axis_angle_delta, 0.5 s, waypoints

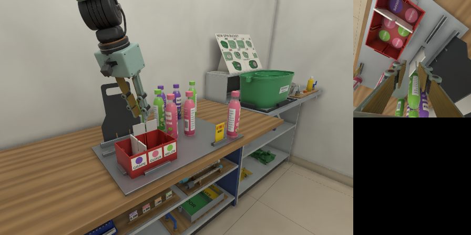R 485 -614 161, 13 -31 -94, 92 39 0, 35. Camera -124 -317 383, 74 -57 -35, -62 -79 -3

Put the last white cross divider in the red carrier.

position: 3.0 -2.1 -1.2; rotation: -0.04 -0.01 -1.00 20.2
